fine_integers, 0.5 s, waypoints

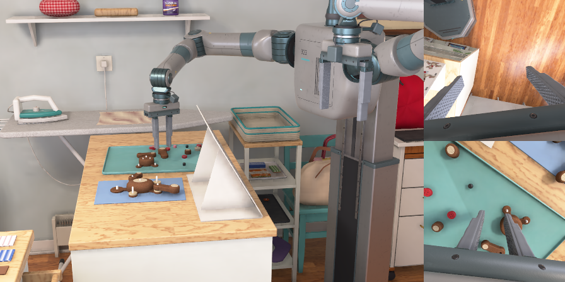R 498 -435 87, 1 0 -100, 100 2 1, 40. L 407 455 399, 0 0 -100, 0 100 0, 128. Base. Camera 1360 1517 736, -46 -84 -29, -87 48 -1
49821,-43488,8705,21931,22455,102,3962,40653,45508,39884,2,-31399,20,12800,0,0,0

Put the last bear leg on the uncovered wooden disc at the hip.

45699,-51675,5901,24916,19148,86,3962,40647,45486,39841,5,-31403,12,12800,2,13,2
